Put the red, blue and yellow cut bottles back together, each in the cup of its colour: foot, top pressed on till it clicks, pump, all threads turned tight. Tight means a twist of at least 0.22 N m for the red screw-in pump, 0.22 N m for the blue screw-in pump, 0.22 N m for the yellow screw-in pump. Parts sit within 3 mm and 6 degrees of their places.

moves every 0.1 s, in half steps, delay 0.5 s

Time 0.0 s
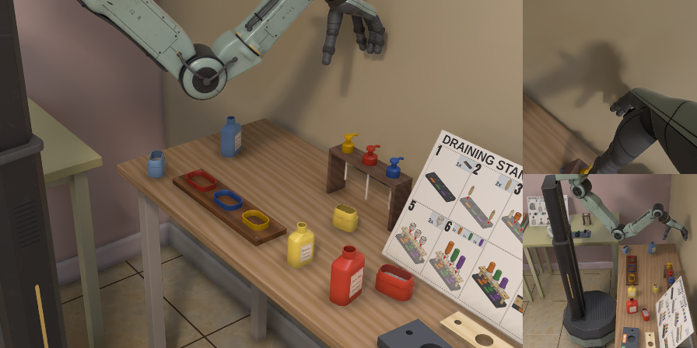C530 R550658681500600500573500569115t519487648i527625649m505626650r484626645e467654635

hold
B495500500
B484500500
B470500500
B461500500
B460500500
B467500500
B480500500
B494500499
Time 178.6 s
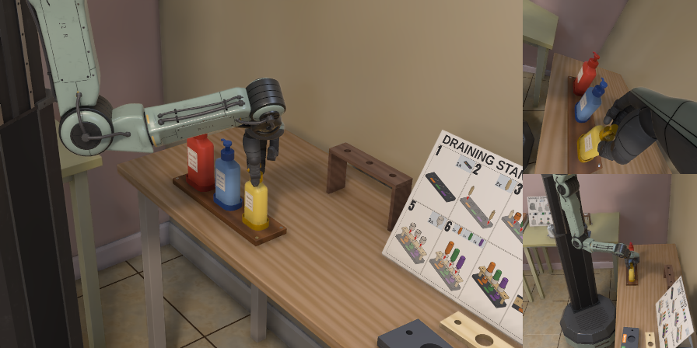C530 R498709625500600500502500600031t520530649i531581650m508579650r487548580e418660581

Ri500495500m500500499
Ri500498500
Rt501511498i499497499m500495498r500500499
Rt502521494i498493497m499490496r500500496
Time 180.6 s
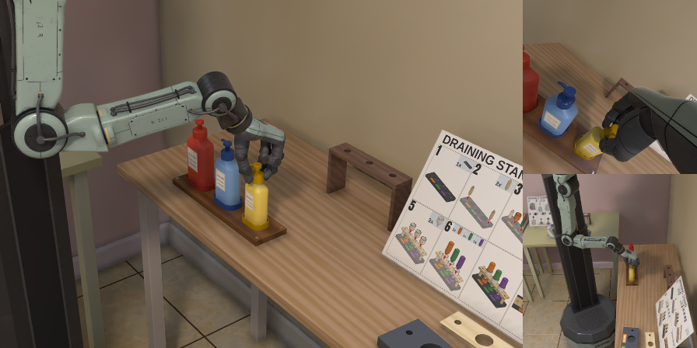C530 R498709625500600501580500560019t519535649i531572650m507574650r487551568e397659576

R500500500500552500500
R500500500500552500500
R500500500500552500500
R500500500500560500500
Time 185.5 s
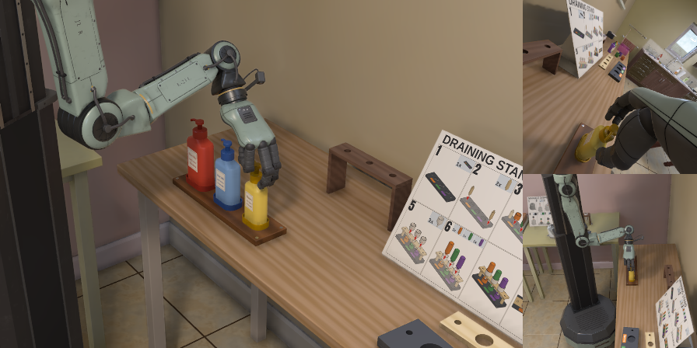C530 R498709625500600500554500416056t519518648i531593650m508594650r487549579e418660587

R501454498500482500500
R500454500500480500500
R500460500500480500500
R500472500500486500500
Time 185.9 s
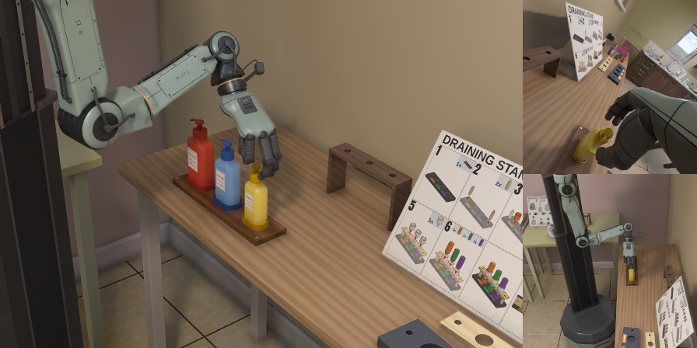C530 R498700625500600500557500418056t519518648i531593650m508594650r487549579e418660587

R500484500500492500500
hold
hold
hold
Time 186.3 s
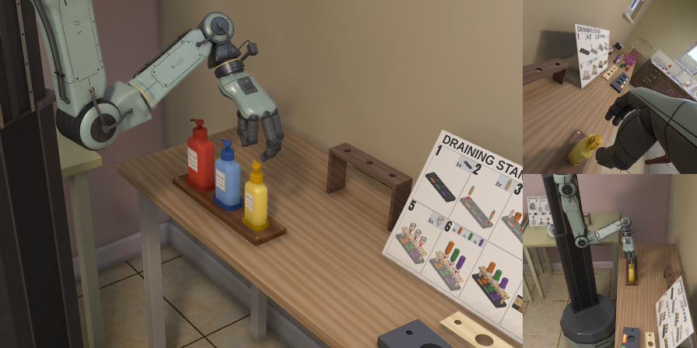C530 R498691625500600500566500425056t519518648i531593650m508594650r487549579e417660586

hold
hold
hold
hold
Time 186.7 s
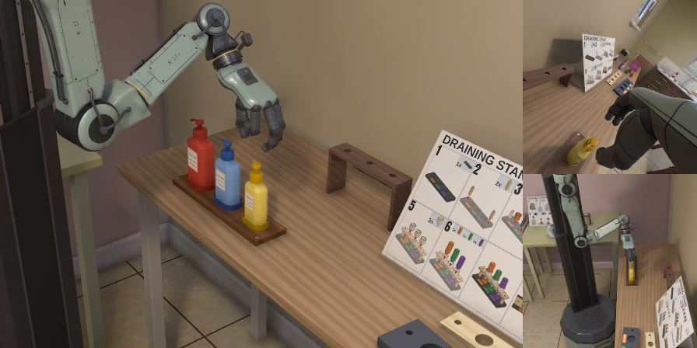C530 R498687625500600500572500430056t519518648i531593650m508594650r487549579e417660585

hold
hold
hold
hold
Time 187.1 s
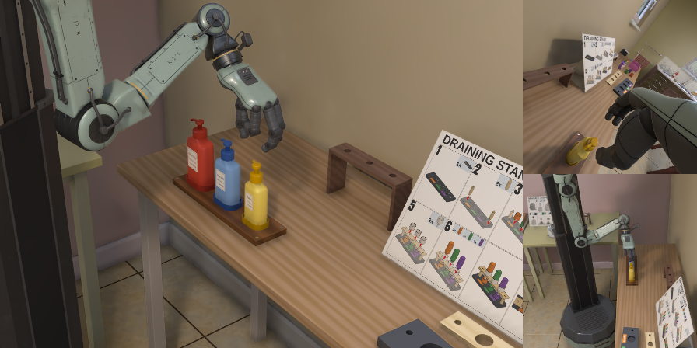C530 R498687625500600500572500430056t519518648i531593650m508594650r487549579e417660585

hold
hold
hold
hold
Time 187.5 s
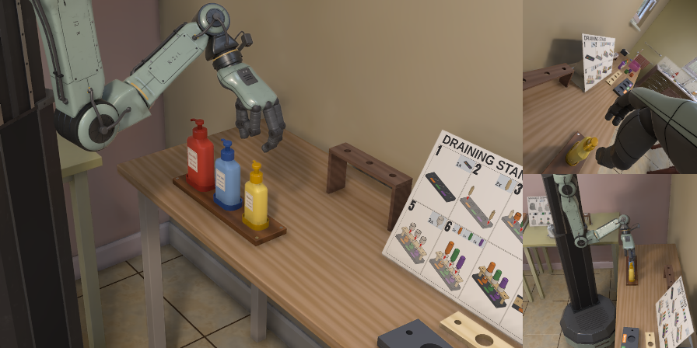C530 R498687625500600500572500430056t519518648i531593650m508594650r487549579e417660585

done
